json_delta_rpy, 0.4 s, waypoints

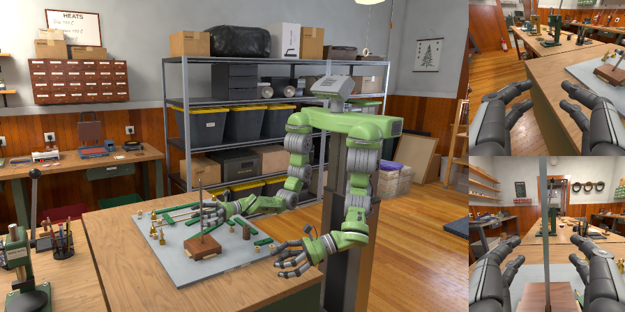R 699 -76 176, 100 0 1, 0 -100 0, 80, tips 18 -50 150, 18 47 151, -18 47 151, -18 -47 151. L 624 348 172, 82 -43 -37, -47 -88 0, 44, tips 18 30 147, 18 -30 147, -18 -30 147, -18 30 147. Base. Camera 1189 1042 749, -49 -84 -25, -86 50 0

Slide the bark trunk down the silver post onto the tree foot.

{"right": {"position": {"x": 0.0, "y": 0.0, "z": -0.1}, "grip": 1.00, "thumb": {"thumb_x": 0.0, "thumb_y": -23.9, "thumb_z": -3.1}, "index": {"index_x": 0.0, "index_y": 27.4, "index_z": -4.7}, "middle": {"middle_x": 0.0, "middle_y": 27.4, "middle_z": -4.4}, "ring": {"ring_x": 0.0, "ring_y": -26.7, "ring_z": -3.9}}, "left": {"position": {"x": 0.1, "y": -0.1, "z": 0.0}, "rotation": {"roll": 0.1, "pitch": 0.0, "yaw": 0.0}, "thumb": {"thumb_x": 0.0, "thumb_y": -0.5, "thumb_z": 0.1}, "index": {"index_x": 0.0, "index_y": -0.2, "index_z": 0.0}, "middle": {"middle_x": 0.0, "middle_y": -0.2, "middle_z": 0.0}, "ring": {"ring_x": 0.0, "ring_y": 0.7, "ring_z": -0.2}}, "base": {"forward": -0.2, "left": -0.1, "turn_left": 0.0}}
